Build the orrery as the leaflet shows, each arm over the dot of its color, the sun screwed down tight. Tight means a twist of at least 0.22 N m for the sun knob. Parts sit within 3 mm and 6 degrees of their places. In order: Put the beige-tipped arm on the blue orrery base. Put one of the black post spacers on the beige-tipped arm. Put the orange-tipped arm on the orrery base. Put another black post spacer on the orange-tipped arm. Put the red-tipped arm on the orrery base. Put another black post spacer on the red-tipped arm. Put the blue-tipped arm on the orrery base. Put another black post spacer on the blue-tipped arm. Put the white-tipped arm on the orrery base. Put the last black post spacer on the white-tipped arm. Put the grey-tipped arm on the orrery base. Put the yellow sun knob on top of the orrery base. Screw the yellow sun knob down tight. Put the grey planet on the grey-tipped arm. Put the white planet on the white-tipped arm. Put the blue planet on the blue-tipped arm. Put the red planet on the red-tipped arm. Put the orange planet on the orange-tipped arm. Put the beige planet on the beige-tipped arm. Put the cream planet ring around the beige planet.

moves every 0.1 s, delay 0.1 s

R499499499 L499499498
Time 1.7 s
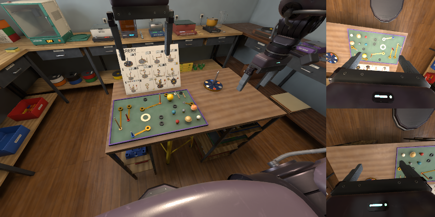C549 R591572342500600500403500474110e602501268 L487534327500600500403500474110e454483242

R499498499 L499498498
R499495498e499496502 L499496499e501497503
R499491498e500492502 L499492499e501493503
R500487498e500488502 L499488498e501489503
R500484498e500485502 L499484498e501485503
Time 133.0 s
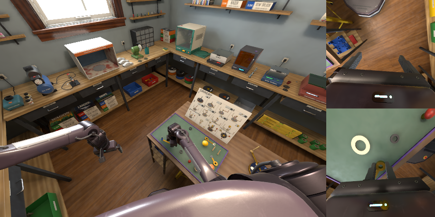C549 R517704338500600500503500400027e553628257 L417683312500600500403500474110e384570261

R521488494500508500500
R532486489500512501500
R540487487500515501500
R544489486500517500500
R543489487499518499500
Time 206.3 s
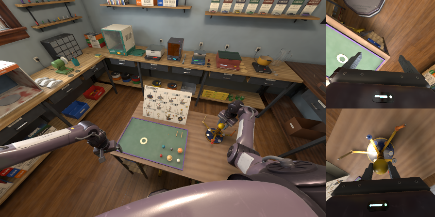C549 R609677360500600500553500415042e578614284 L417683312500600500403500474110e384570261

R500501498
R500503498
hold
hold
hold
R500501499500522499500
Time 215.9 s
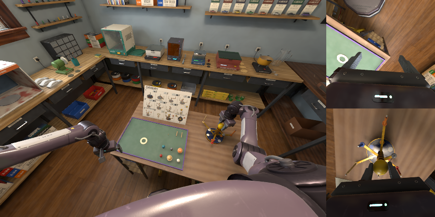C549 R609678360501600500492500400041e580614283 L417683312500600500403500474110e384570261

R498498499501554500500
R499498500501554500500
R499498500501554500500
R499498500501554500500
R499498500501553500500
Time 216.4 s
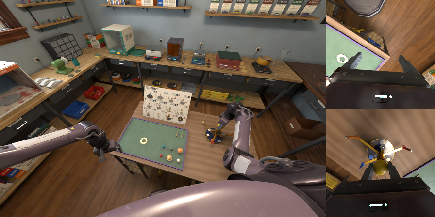C549 R609678360501600499410500455041e573619280 L417683312500600500403500474110e384570261

R499497500501553500500
R500497500501554500500
R500497501501554500500
R500497501501554500500
R500497500501553499500
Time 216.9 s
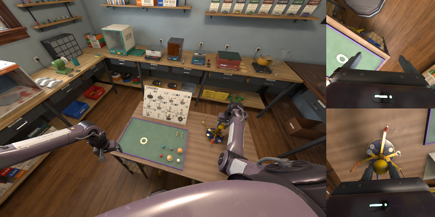C549 R609678360500600499415500553041e569620278 L417683312500600500403500474110e384570261

R501497500501553499500
R501497500500553500500
R501497500500553500500
R501497500500553499500
R501497500500554499500
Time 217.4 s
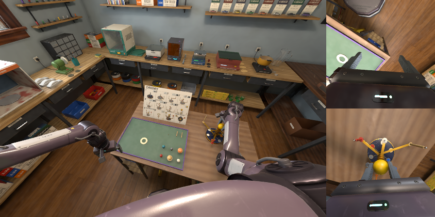C549 R608678360499600500501500600041e567620280 L417683312500600500403500474110e384570261

R501497499500554499500
R501497499500553499500
R501497499500553500500
R501497498500553500500
R501497498500553500500e499493513
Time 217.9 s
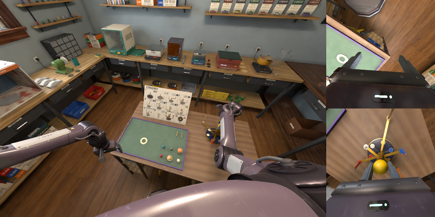C549 R608678360500600500586500550041e566617285 L417683312500600500403500474110e384570260

R500497498500552500500
R500497498500552500500
R500497498500553500500
R500497498500553500500
R500497498500553500500
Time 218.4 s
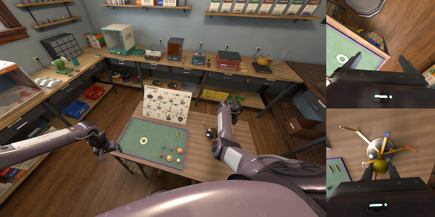C549 R609678360500600500588500452041e563612293 L417683312500600500403500474110e384570260

R499497498500553500500e493485519
R499497499500550500515
R499497499500534500512
R499497499500516500500
R499497499500506500500
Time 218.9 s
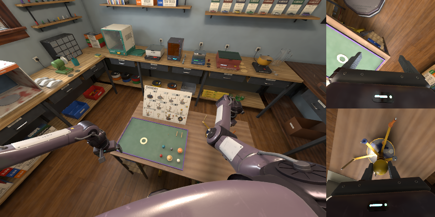C549 R609678360501600500525500403052e560607300 L417683312500600500403500474110e384570261

hold
hold
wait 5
R500499498
hold
R500499499
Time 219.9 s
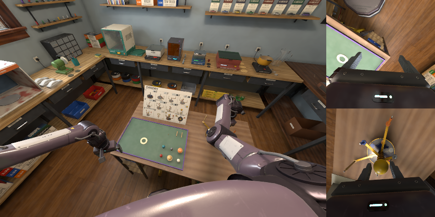C549 R609678360500600500522500402053e560606301 L417683312500600500403500474110e384570261

R500499499
hold
R500499498500496500500
R499499498500477500500
R499500498500457500500e508509489
R500500498500449500500
R500499498500447501500
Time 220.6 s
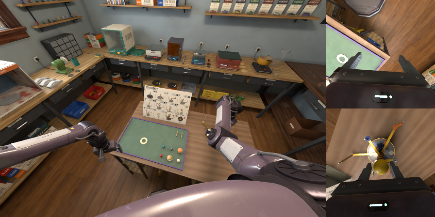C549 R609678360501600500562499422053e563610296 L417683312500600500403500474110e384570261

R499499498500447501500e508512483
R499499498500447500500
R499499498501447500500
R500499499501447501500
R499499499500447501500
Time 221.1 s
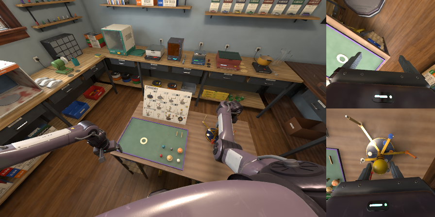C549 R609678360500600500599500513053e566616287 L417683312500600500403500474110e384570261

R500499499501448500500
R500499499501448500500
R500499498501447500500
R500499498500447500500
R499499499500447501500
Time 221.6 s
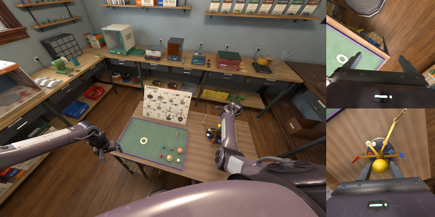C549 R609678360500600500541500591053e567620281 L417683312500600500403500474110e384570261

R500499499500448501500
R500499499501447500500
R500499499501447500500
R499499499500447500500
R500498499500448500500
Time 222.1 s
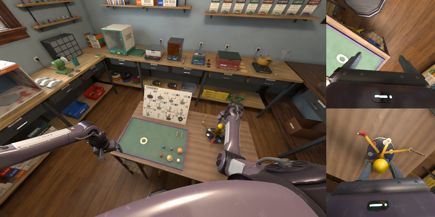C549 R609678360500600500443500582053e568620278 L417683312500600500403500474110e384570261

R500499498500447501500
R500499498500447501500
R499499499500447500500
R499499499500448500500
R500499499500447500500
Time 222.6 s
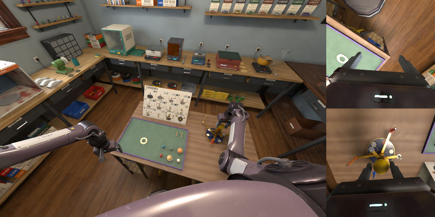C549 R609678360500600500400500494053e571619279 L417683312500600500403500474110e384570261

R500499499500447500500e514492508
R500499499500447501500
R499498499500447501500
R499498499500448501500
R499499498500448500500
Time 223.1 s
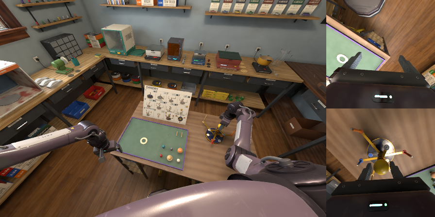C549 R609678360500600500453500412053e578615283 L417683312500600500403500474110e383570261

R499499498501447500500
R500499498500447501500
R500498499500451501493
R500498499500466500500
R499499498500483500500
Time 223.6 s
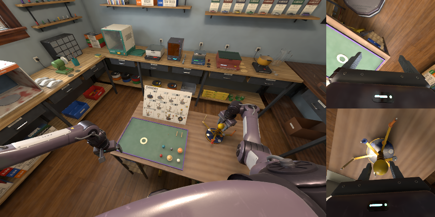C549 R609678360500600500545500411053e588608285 L417683312500600500403500474110e383570261

hold
R498498498500499500493
hold
R499498498500500500493
hold
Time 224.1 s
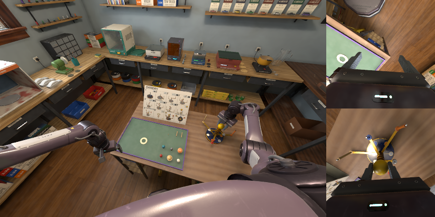C549 R609678360500600500554499416042e588608285 L417683312500600500403500474110e383570261

R499498498500501500493
hold
hold
R499498498500522500500
R499498498500545500500e484510498
R499498499501553500500
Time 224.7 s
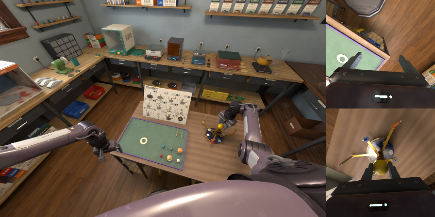C549 R609678360500600500523499403042e585610284 L417683312500600500403500474110e383570261

R499498499500554500500
R499498499500554500500
R499498499500554500500
R499498500500554500500
R499498500500553500500
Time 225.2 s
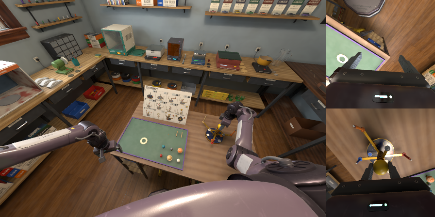C549 R609679360500600499422500438042e576617282 L417683312500600500403500474110e384570261

R500498500501553500500
R500498500501554500500
R500498500501554500500
R500498501500553500500
R500498501500553499500
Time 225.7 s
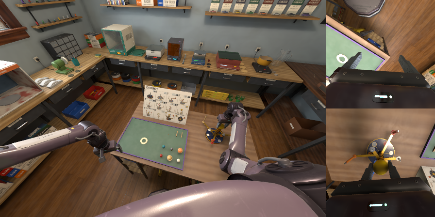C549 R609679360499600499406500535042e570620279 L417683312500600500403500474110e384570261

R501498501501553499500
R501498500501553499500
R501498500500553499500
R502498500500553499500
R502498500500553499500
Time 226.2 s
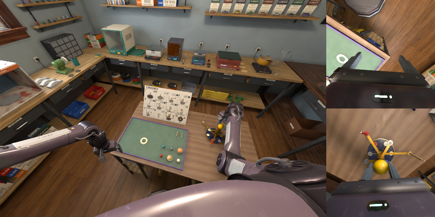C549 R608679360499600500471500596042e567620279 L417683312500600500403500474110e384570261

R502498500500553499500
R502498500500554499500
R502498499500554500500
R502498499500553500500
R501498499499553500500
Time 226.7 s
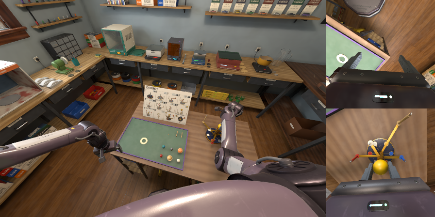C549 R609679360500600500567500574042e566619282 L417683312500600500403500474110e384570261

R501498499499553500500
R501497498500553500500
R501497498500553500500e498492515
R501497498500553500500
R501497498500553500500
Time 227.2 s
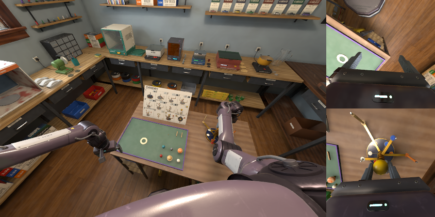C549 R609678360500600500596500471042e565615289 L417683311500600500403500474110e384570260

R500497498500553500500
R500497498500553500500e494484520
R500497498500553500500
R500497499500549500514
R499497499500533500511
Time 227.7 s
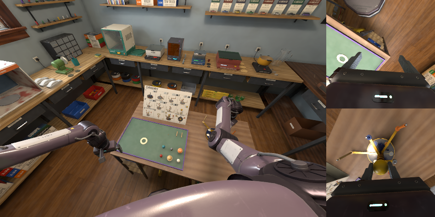C549 R609679360500600500537500407042e561608299 L417683312500600500403500474110e384570260

R499497499500517500500
hold
hold
R499499498500500500500
hold
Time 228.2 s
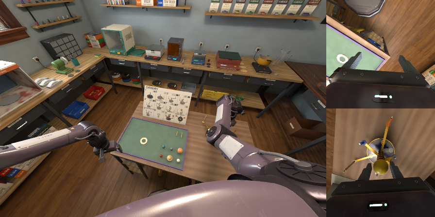C549 R609678360500600500522500402053e560606301 L417683312500600500403500474110e384570261

hold
hold
R500499499500477500500e506505495
R500500499500454500500
R500500498500447500500
R499499498500447500500e508511485
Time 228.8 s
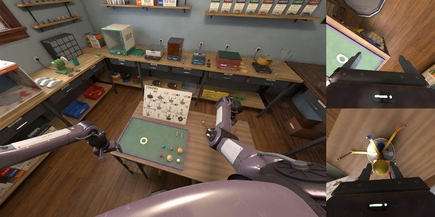C549 R609678360500600500570500428053e562610296 L417683312500600500403500474110e384570261

R499499498500447500500
R500499498500447501500
R500499499500447501500
R499499499501448501500
R499499499501448501500
